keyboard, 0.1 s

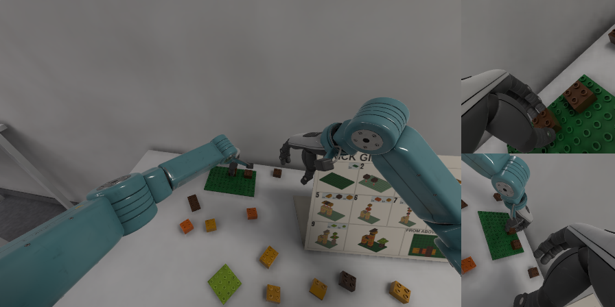R 168 354 332, -1 100 0, -41 -1 91, 62, tips 15 8 124, 21 85 126, 4 85 125. L 11 542 508, 0 100 1, -19 1 -98, 25, tips 15 -26 124, 21 -66 126, 4 -66 125. Base. Head 2 42. Camera 574, 0 67 74, 100 0 0

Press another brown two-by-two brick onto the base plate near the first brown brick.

R> x1 L> a1 f3 x15
